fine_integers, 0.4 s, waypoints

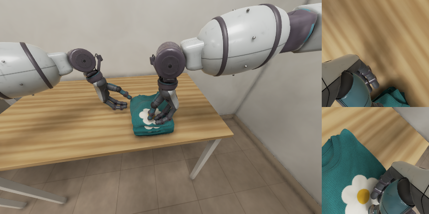R 577 -43 899, -9 61 -78, 13 -77 -62, 14, tips 21 41 153, 30 75 155, 6 75 155. L 738 92 885, -4 -82 -57, -3 -57 82, 36, tips 21 -30 154, 30 -86 154, 6 -86 155. Base. Head -10 42. Camera 256 -14 1251, 73 -13 -67, -17 -98 0
57692,-4255,89904,-24642,-1962,608,1419,2142,4075,15326,2957,7528,15459,555,7540,15452,73840,9213,88516,21794,-582,-309,3615,2102,-2969,15352,3010,-8619,15447,563,-8628,15462,0,0,0,-1742,7330

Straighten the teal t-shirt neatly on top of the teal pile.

57684,-4277,89810,-24611,-1950,609,1551,2176,4094,15308,2954,7583,15492,524,7730,15526,73725,7406,88334,22449,-553,-275,3633,2102,-3068,15352,3003,-8589,15443,569,-8599,15455,3,-5,-1,-1745,7331
